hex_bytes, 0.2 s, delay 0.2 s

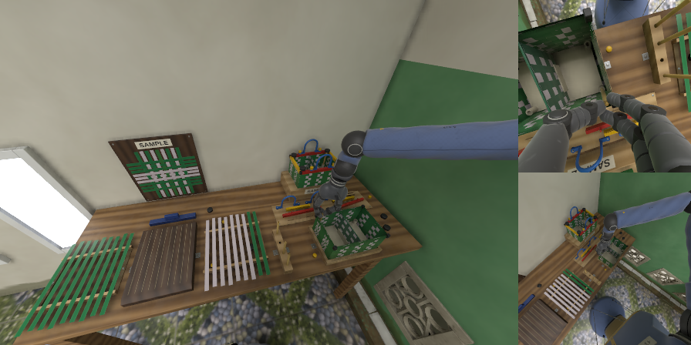R 294 660 493, -9 99 -5, -99 -9 14, 0, tips 0 -9 175, 15 12 178, -15 2 174. Base. Camera 826, 0 65 76, 100 0 0

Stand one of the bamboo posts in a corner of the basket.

800800800800800800FFF8007A583480087F84C80082381C800800800
